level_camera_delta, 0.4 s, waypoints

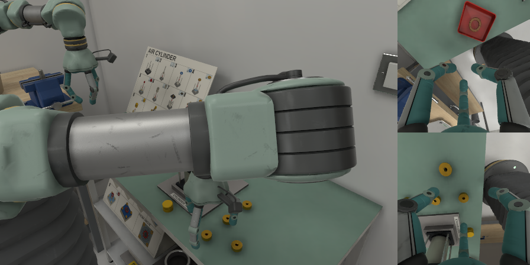R 5 512 470, 0 100 0, -99 0 -11, 103, tips 0 -60 147, 51 30 147, -51 30 147. L -347 347 823, 0 100 -1, 70 0 -71, 34, tips 0 25 146, 21 -13 147, -22 -13 147. Base. Camera 566, -1 50 86, 100 3 0

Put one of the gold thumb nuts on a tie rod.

R499502501500500500477t500512500i490494500m510494500 L500500500t500500501i500500500m500500500 B500500500
